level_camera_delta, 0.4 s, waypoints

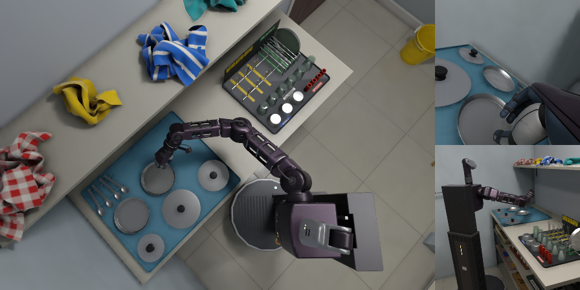R -230 1164 162, -4 98 -21, -73 -17 -67, 18, tips 13 24 104, 18 54 106, 4 55 106, -10 55 102, -23 57 92. Base. Camera 1290, 0 98 21, 100 0 0

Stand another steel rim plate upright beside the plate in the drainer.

R501512501500500500501t500499500i500500500m500500499r500500500l499500500 B500500500
